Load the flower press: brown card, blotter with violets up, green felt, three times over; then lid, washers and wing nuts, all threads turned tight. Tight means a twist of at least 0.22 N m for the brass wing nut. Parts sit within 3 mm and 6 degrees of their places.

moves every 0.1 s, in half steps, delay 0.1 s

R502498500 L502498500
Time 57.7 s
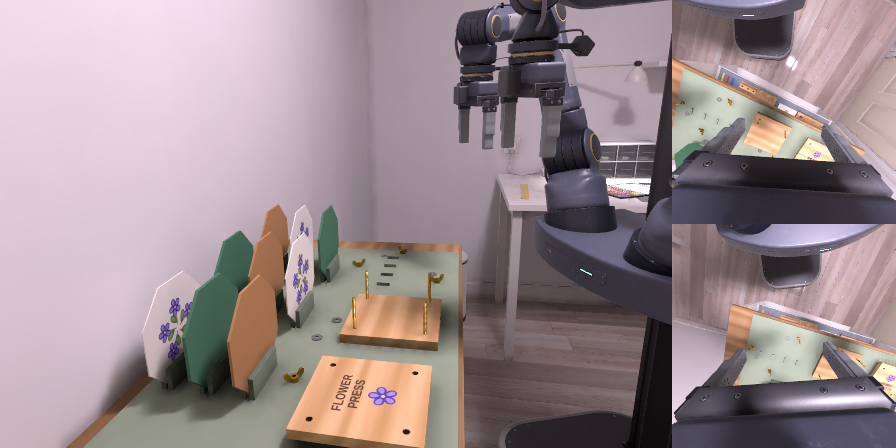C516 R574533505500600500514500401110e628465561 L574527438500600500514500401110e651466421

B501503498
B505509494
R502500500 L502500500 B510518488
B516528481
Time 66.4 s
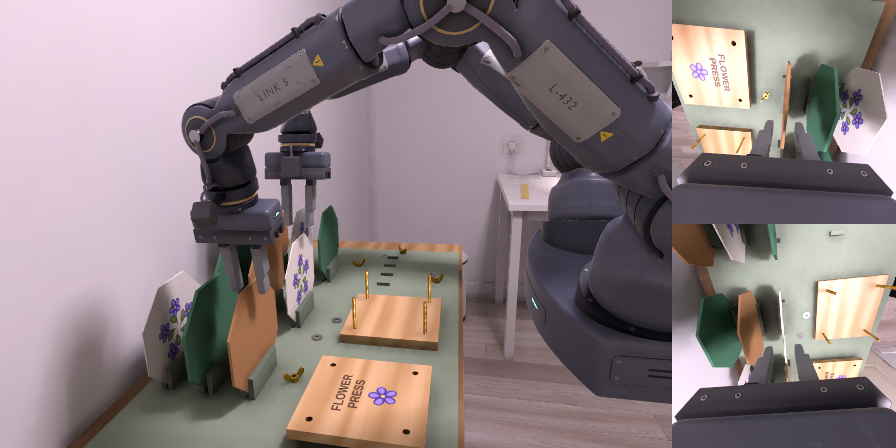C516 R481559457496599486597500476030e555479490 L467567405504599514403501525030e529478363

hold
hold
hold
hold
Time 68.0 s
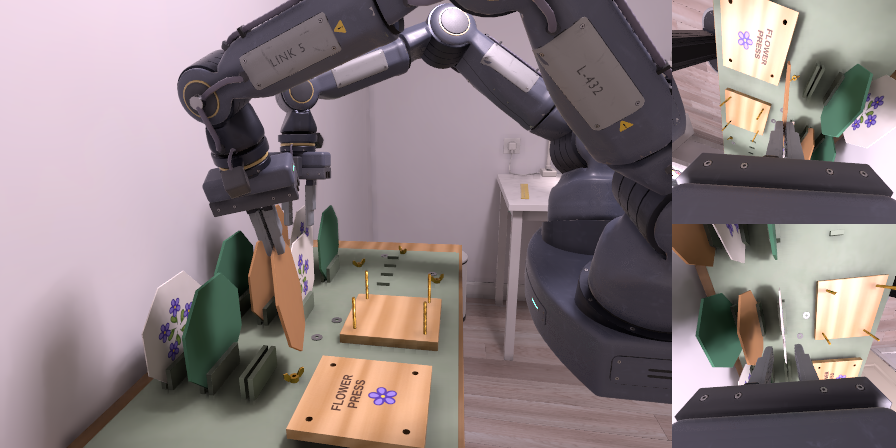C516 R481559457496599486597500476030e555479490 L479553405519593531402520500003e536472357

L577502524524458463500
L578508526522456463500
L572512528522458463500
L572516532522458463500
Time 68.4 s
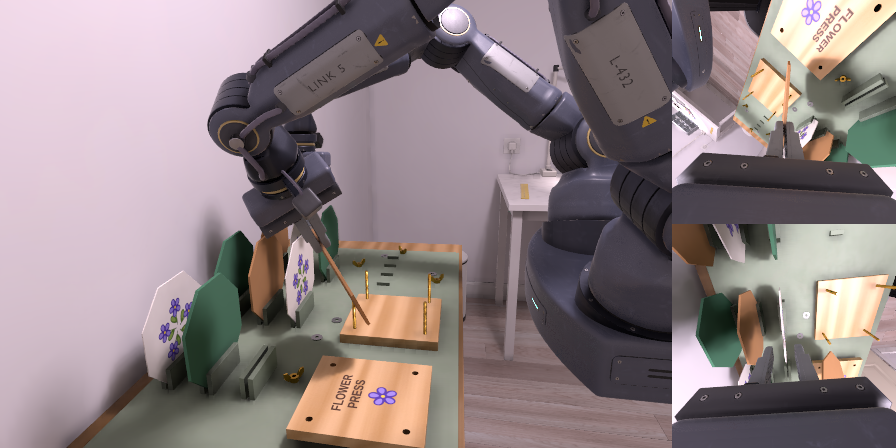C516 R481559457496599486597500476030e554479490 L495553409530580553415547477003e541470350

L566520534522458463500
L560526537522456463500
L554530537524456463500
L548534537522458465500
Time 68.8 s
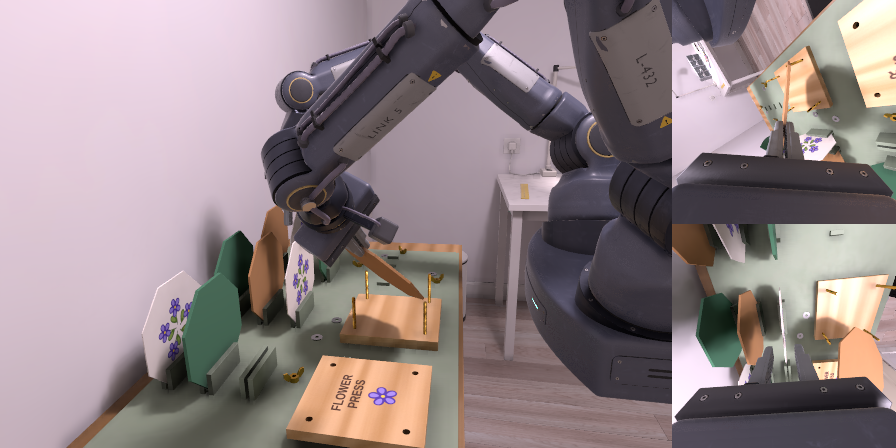C516 R481559457496599486597500476030e554479490 L510559418528558576445575463003e542471343

L540536538522460465500
L530538538520460467500
L522536535518464469500
L513530525515472475500
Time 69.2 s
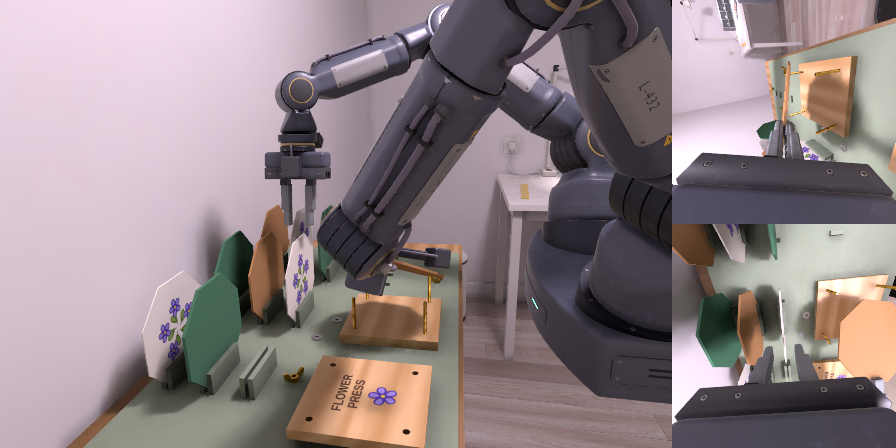C516 R481559457496599486597500476030e554479490 L517567425516540590478591464003e537481336

L507522518511480483500
L505510510506488492500
L502502504
L502498502
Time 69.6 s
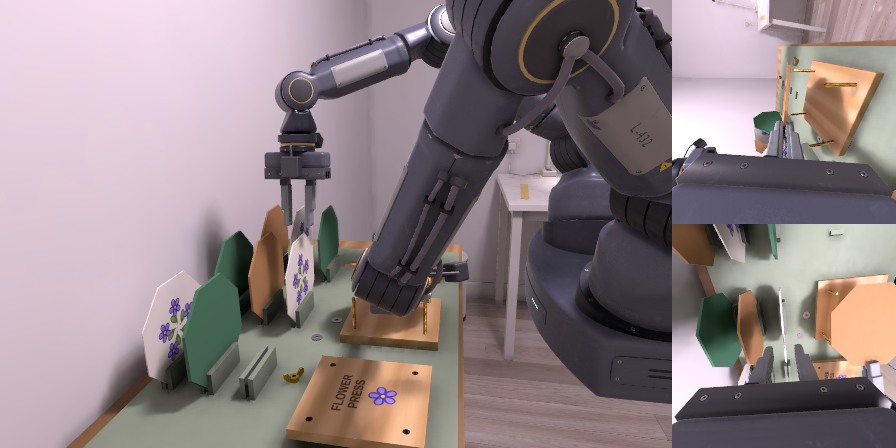C516 R481559457496599486597500476030e554479490 L518571428508532594492595468003e534487333

hold
hold
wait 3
R502504500 L502506502
R502512498 L502514502
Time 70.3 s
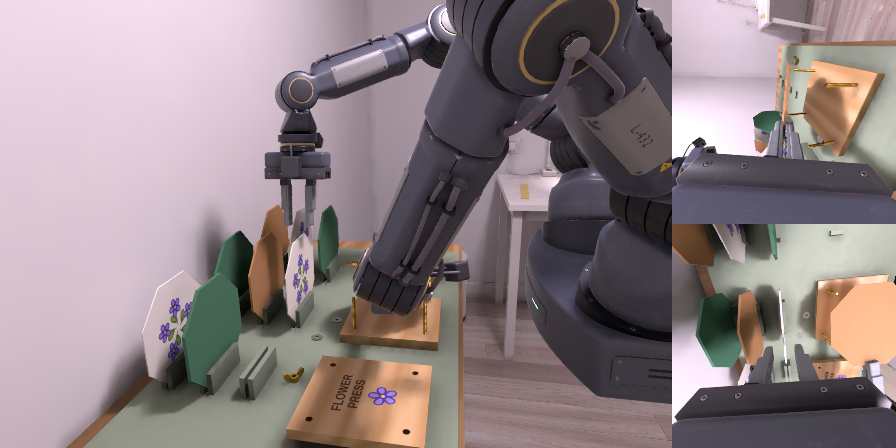C516 R481559457496599486597500476030e554479490 L518571429508532594492594468003e534487333

R500526496 L502528502
R500534494 L502540504
R500532494 L502552504
R500522496 L502554504
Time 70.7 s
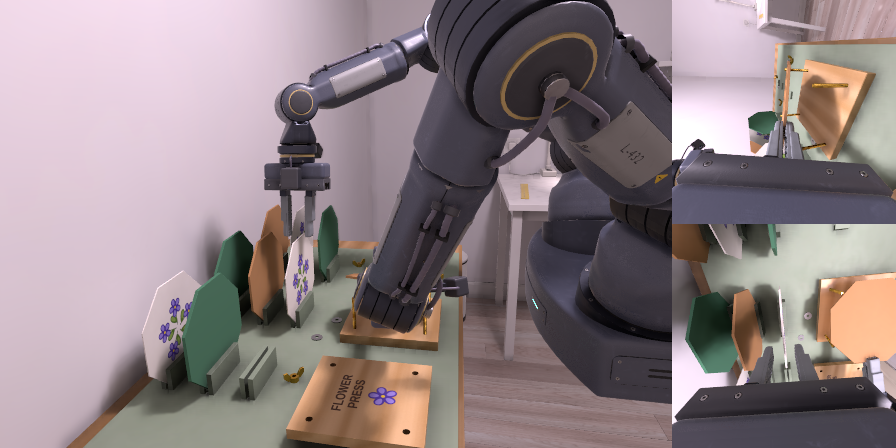C516 R480565456496599486597500476030e553481490 L518578429508532594492595468003e531493333

R502510500 L504546504
L502534504
L502520502
R502498502500500500470 L502510500500500500527
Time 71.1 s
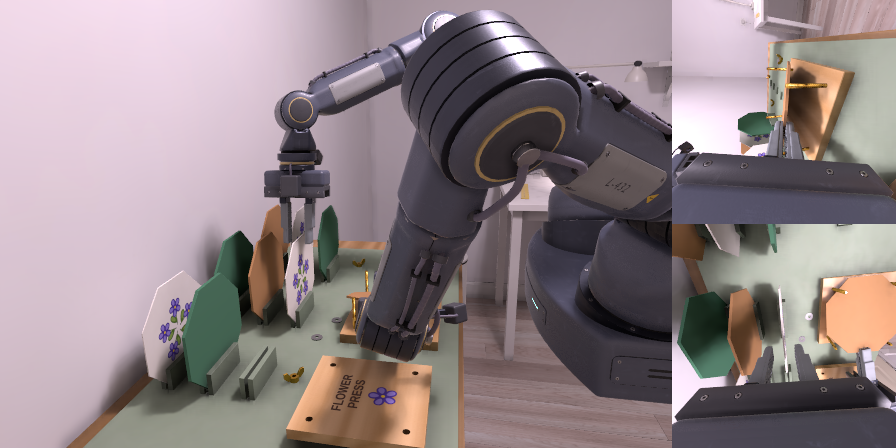C516 R480567455496599486597500475030e552482489 L518587430508532594492595468003e526503332

hold
hold
hold
L502498502
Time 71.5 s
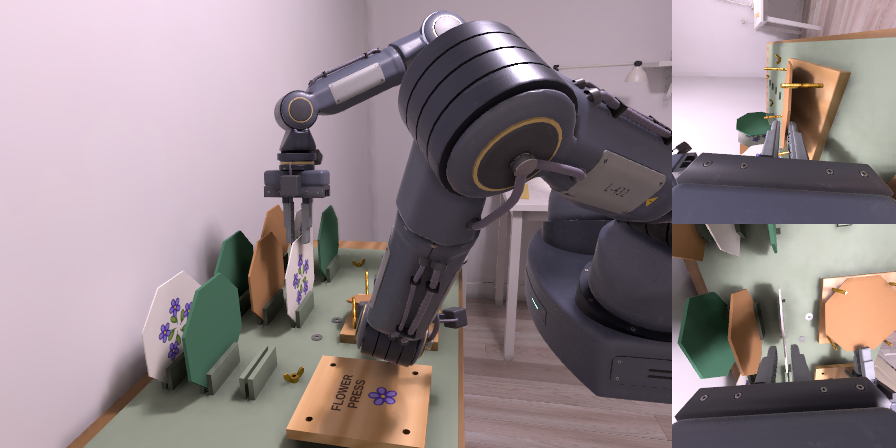C516 R480567456496599486597500476005e552482489 L518587430508532594492595468025e526504332

hold
L502500502
R504490500 L502504502492500502500
R504478500 L502512500482500505500
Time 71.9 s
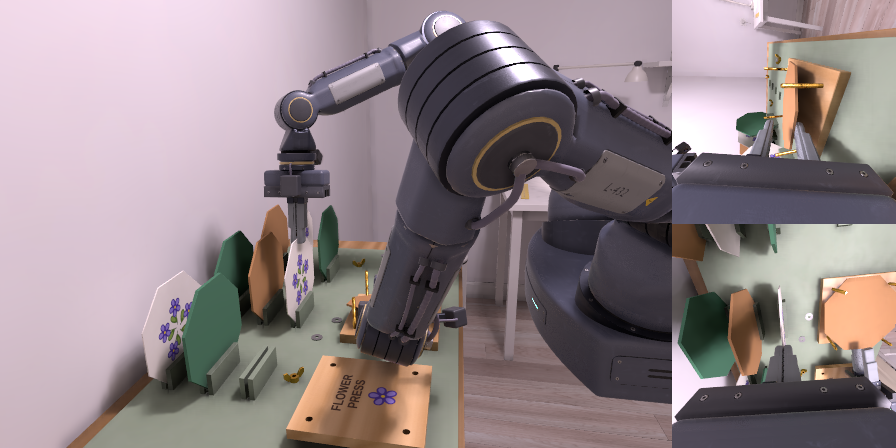C516 R480567455496599486597500476001e552482489 L518588430508534594492594467030e526503332

R504460500498500500500 L502520500470500508500
R504448500496502498500 L504528500461500510500
R510446499492510494500 L502526494462500510500
R522458499485516491500 L499518486472500508500
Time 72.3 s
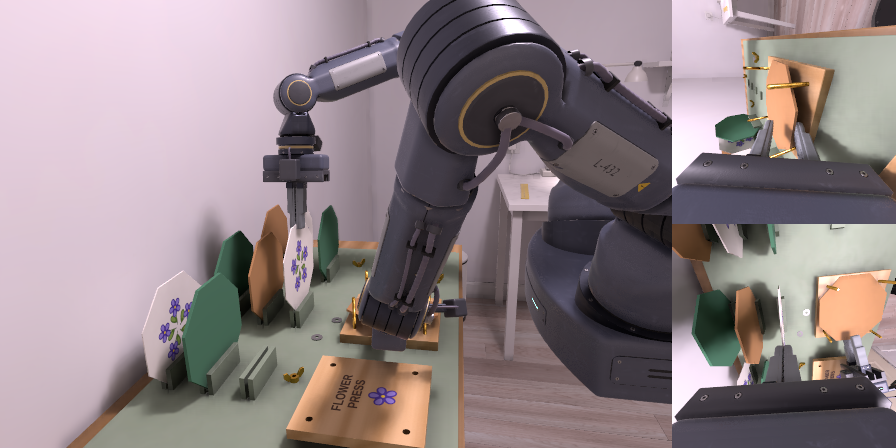C516 R480559455497599484597499474001e554480490 L518592429505553585487584448030e526497337

R536470500475526485500 L497502478484504507500
R546480503469534480500 L495486476490508507500
R559488511463540478500 L491464476493518510500
R569494518461542476500 L485444477489530517500
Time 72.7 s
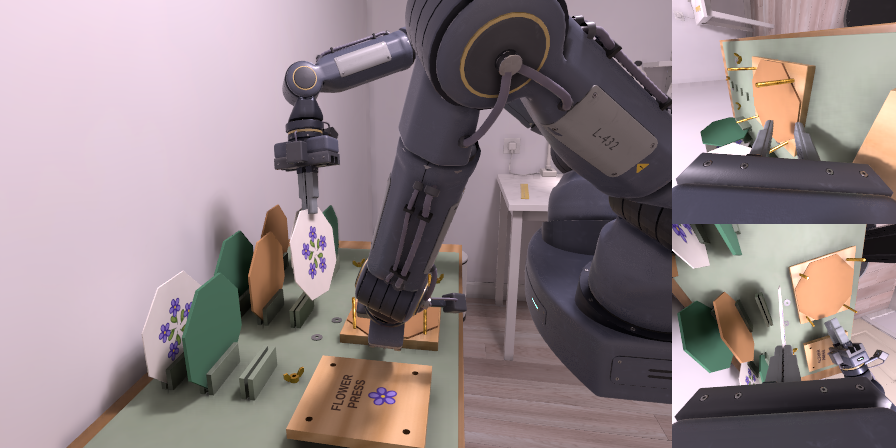C516 R488553455503594466588482457001e558477496 L517592425506562578481577440030e528490341

R574500526461540478500 L473428475485540523500
R576504530461540476500 L456418472483548527500
R576510530463540476500 L438418469482550529500
R574514530463542476500 L424422470482550529500
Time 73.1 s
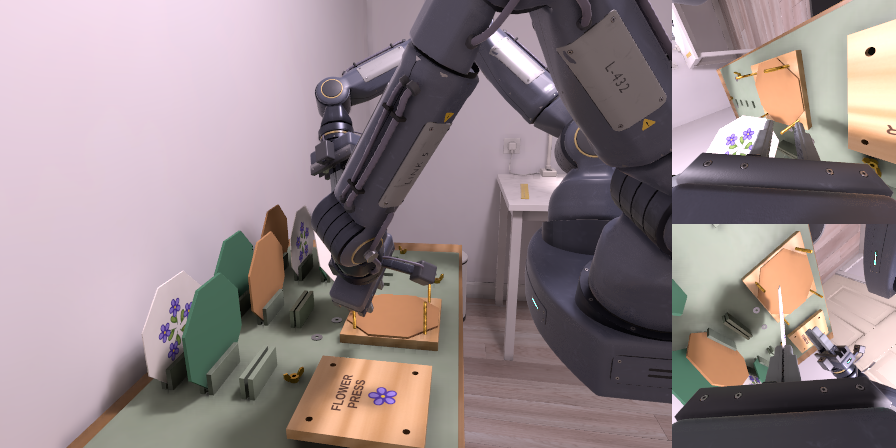C516 R504554461502578438565452441001e572474513 L508575419517573566446563444030e539470353

R574520530461542476500 L412426471482550531500
R572524528461542478500 L404434471482550529500
R563530521463540478500 L400444473482550529500
R557532515463540476500 L394452474484550529500
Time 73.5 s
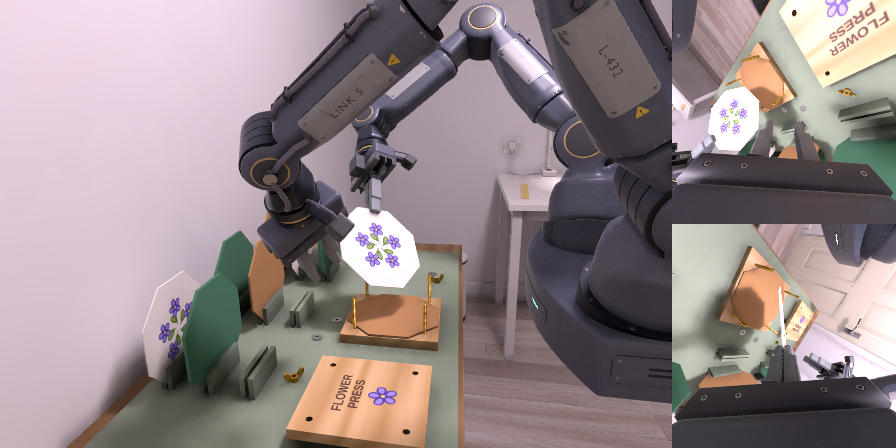C516 R517558466493561421540429442001e581475523 L490562413521584551420545459030e539468358

R546536507463540476500 L397464478484550529500
R538538498461540478500 L395472480482550531500
R525540485463538478500 L403484487482550531500
R515540477467536480500 L409496489484548529500
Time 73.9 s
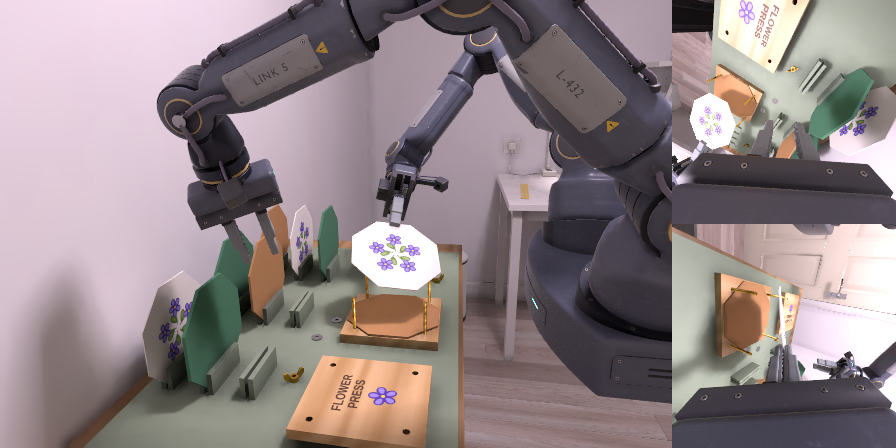C516 R526567467474537411508409459001e589485536 L466555408516594529402519492030e528478368

R507532474473530483500 L423510492485546527500
R501524476481522489500 L438516495485542527500
R499514484490512493500 L458518498489532521500
R500506492 L474514499493520514500
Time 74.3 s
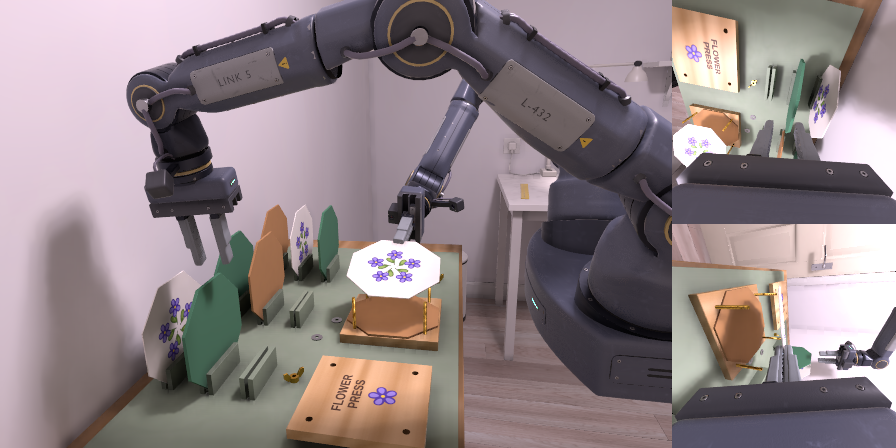C516 R526573462462527411494404473001e589496543 L452558408506598516402503520030e522485374

R500500496498500500500 L488508501496510508500
hold
R502498498
hold
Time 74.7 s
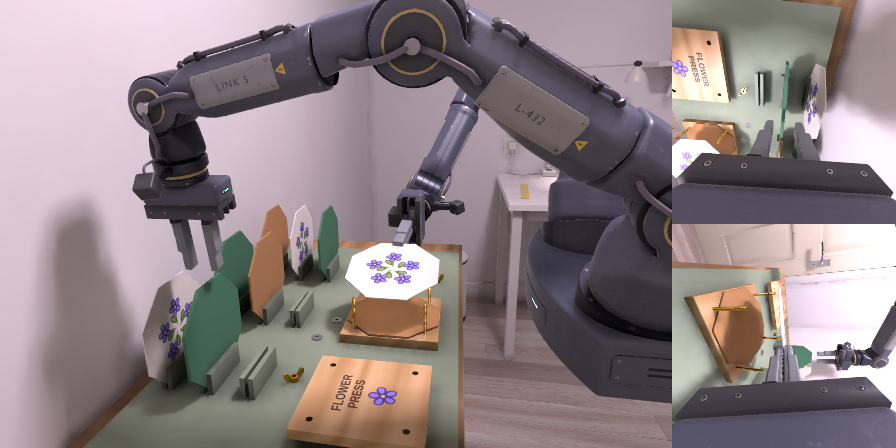C516 R526573462462526411494404474001e589497543 L451559408504599514403500524030e522486375

hold
L502500498
hold
R502498498 L502500496
L502500496
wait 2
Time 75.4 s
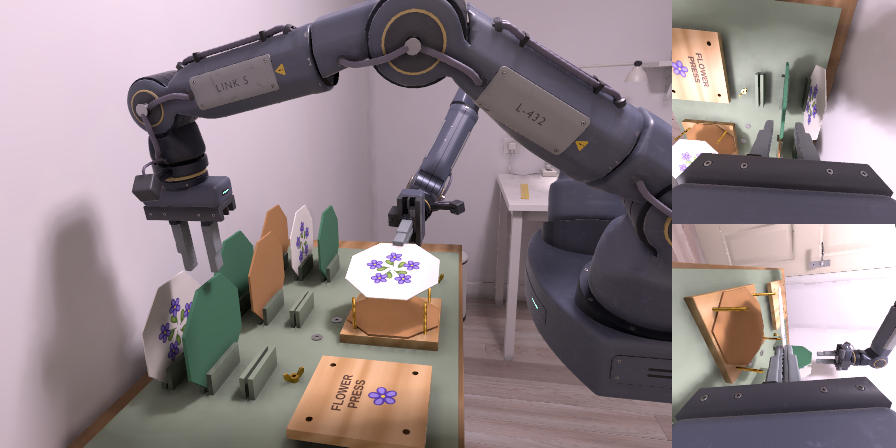C516 R526573462462526411494404474001e589497543 L451559407504599514403500524030e522486375

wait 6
L502498500
hold
hold
R502506498 L504504500
R502514498 L504512502
R502528498 L504524502
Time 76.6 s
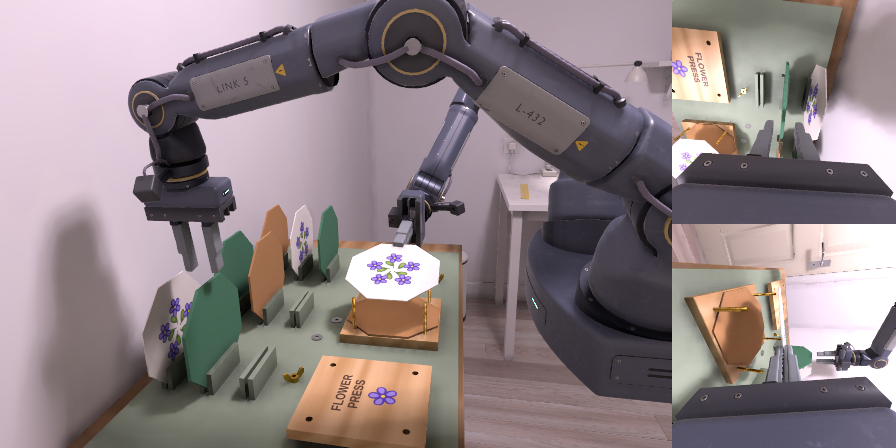C516 R526574461462526411494404474001e588498543 L451560408504599514403500524030e522486375

R502540496 L504532504
R502550496 L504532504
R502552496 L504522504
R502542498 L504510500
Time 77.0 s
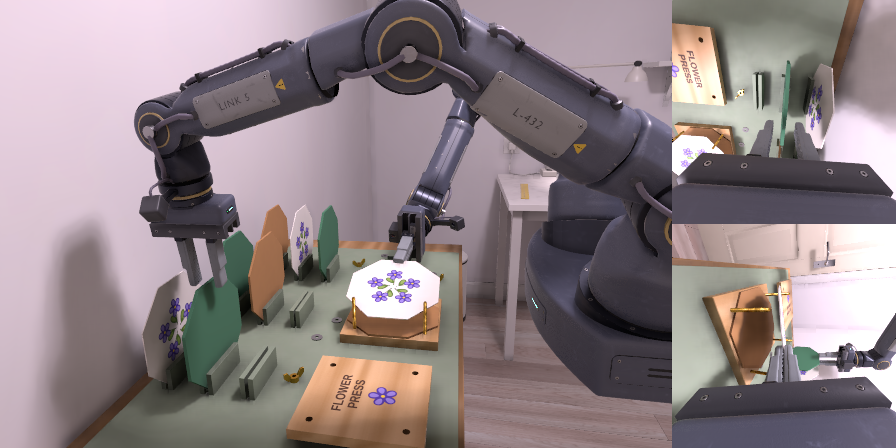C516 R526584461462526411494404474001e585508546 L451567409504599514403500524030e521488375

R502530498
R502516498
R500506498502500500529 L502498500500500500470
hold
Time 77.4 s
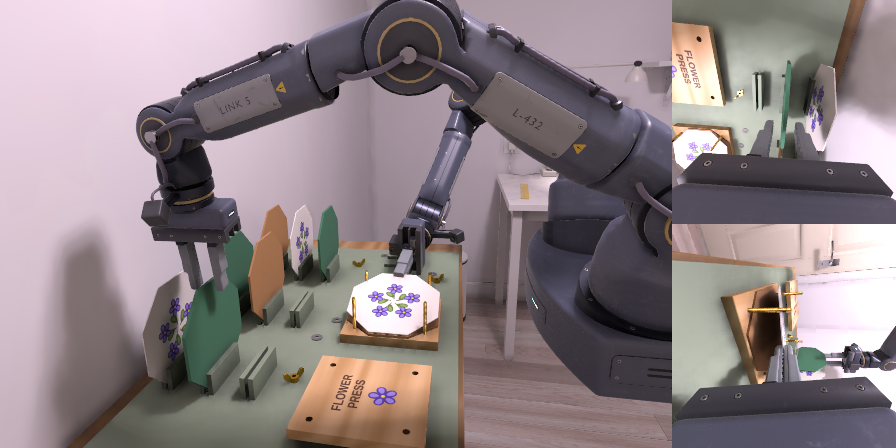C516 R526589461462526411494404474001e584512547 L451567409504599514403500524030e521488375

hold
hold
hold
hold
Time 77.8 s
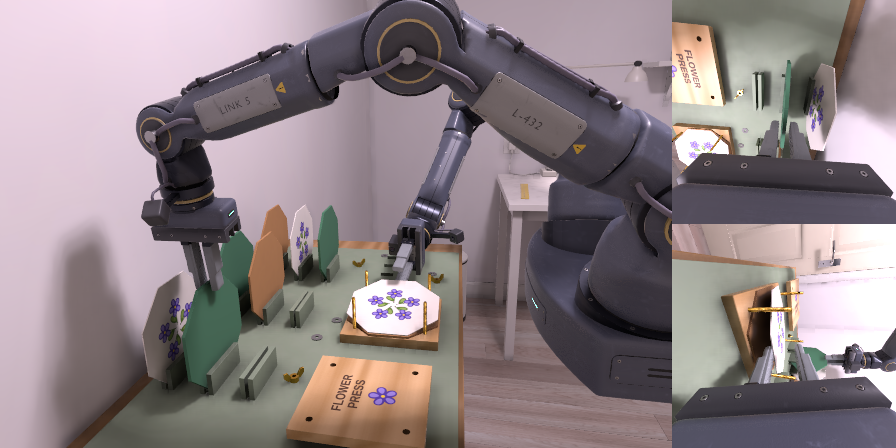C516 R526589461462527411494404474030e584512547 L451567409504599514403500524005e521488375

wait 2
L502498498
R502502498508500498500 L502490498
R502506498516500495500 L502478498
R502512496530500492500 L504460498
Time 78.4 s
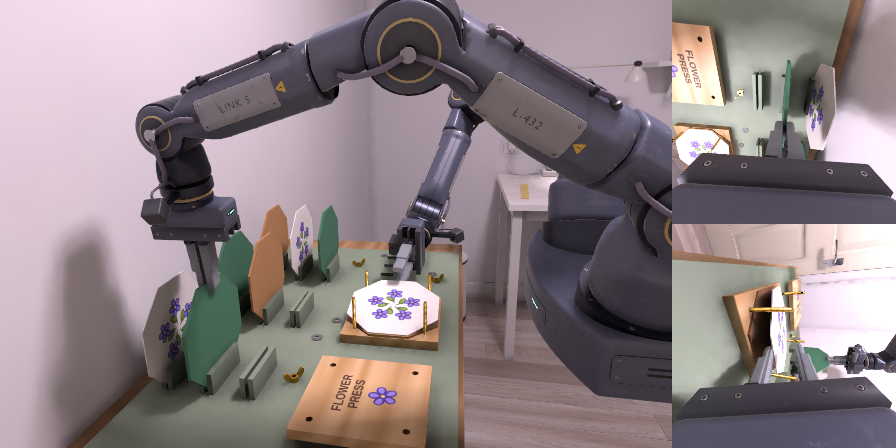C516 R526590461463532413492405469030e583509546 L451565409504599514403500524004e521487375

R502516496539500490500 L508448498502498498500
R502516500543500490500 L522448497506490492500
R502512506538500492500 L542458494509482483500
R505504516524500495500 L566470494515474475500e523468475
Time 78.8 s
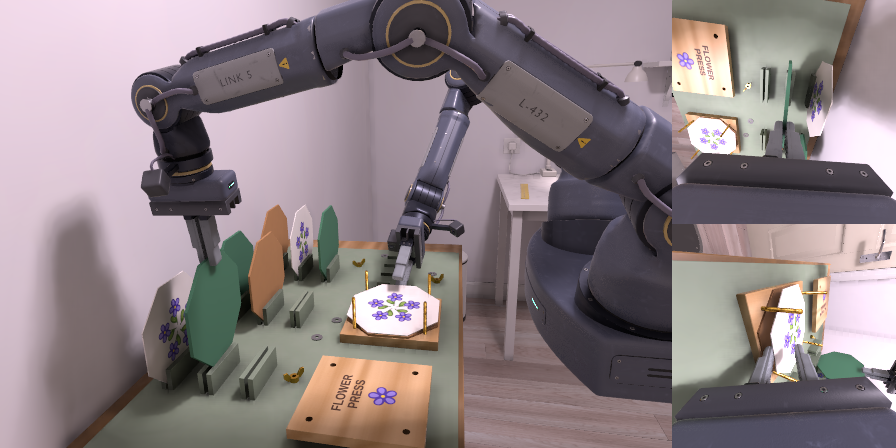C516 R526593461466555424486417446030e580499540 L454557408507598517402503520004e523484374

R507494524514496499500 L586478497518466469500
R507476526512488505500 L598486501522462465500
R501458526517478509500 L602492504524458463500
R488438531523468515500 L603498508524458461500
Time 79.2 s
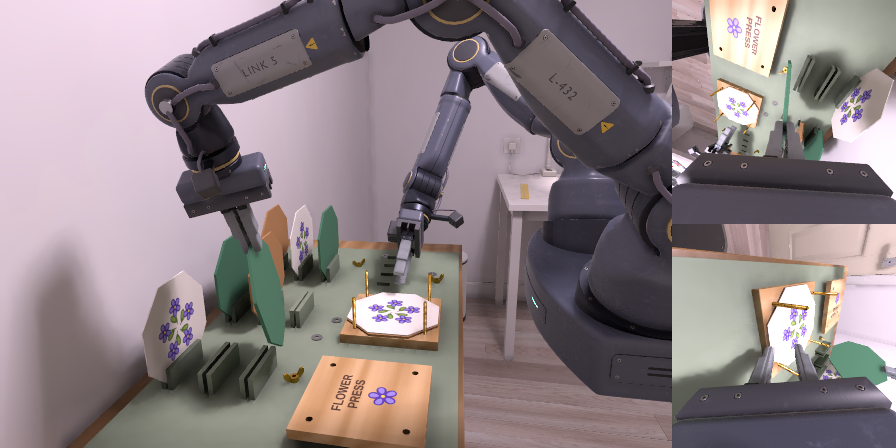C516 R527590465469563429490424436030e580490535 L472553408522592534403524497004e529476367

R472428542529460516500 L599502513522458461500
R455422553531454518500 L597508519522458461500
R441424559533454520500 L591514523522458463500
R424426570533452520500 L590520527524456463500
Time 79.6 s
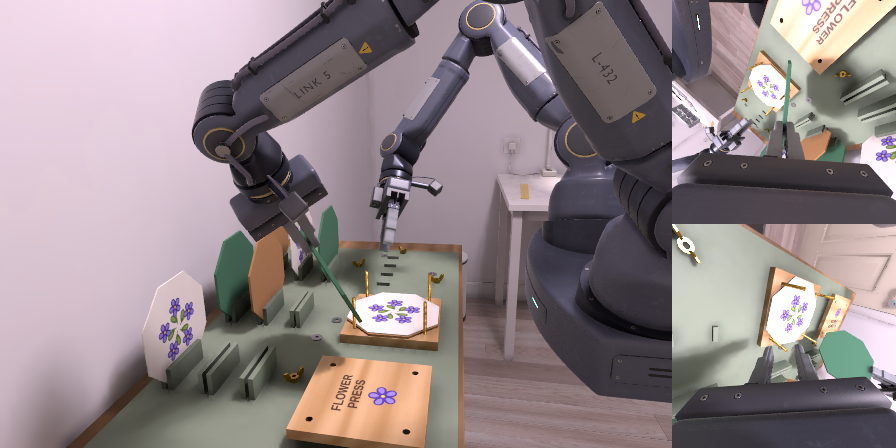C516 R518573477482576438524442422030e582471518 L494554412532575558421555473004e538470355

R418434571533454520500 L582522528524458463500
R408442573533454520500 L574526530524458463500
R400448576533452520500 L566530532522458463500
R396456576533454520500 L558536535522458463500
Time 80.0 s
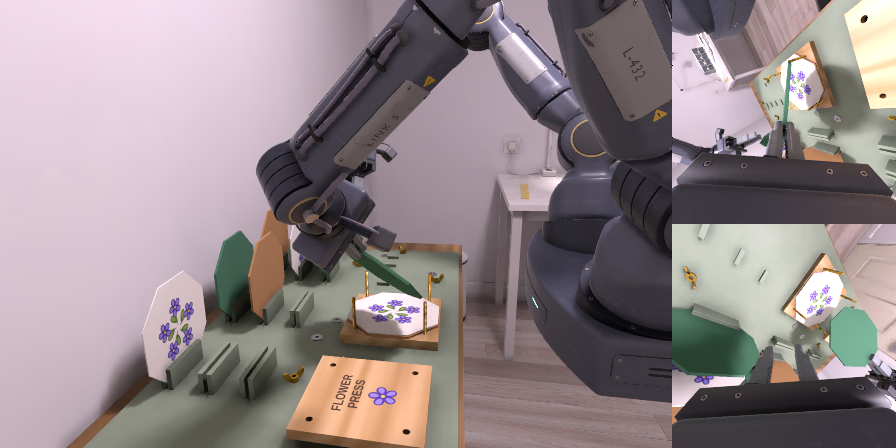C516 R499561492489587452557466425030e574472514 L509560419528555579448578464004e541470349

R396464574533454522500 L550540535522458463500
R398476568533454522500 L538540536522460465500e465548478
R401486564533454522500 L526538533520464467500e461554480
R407498557535452522500 L516532527517470473500
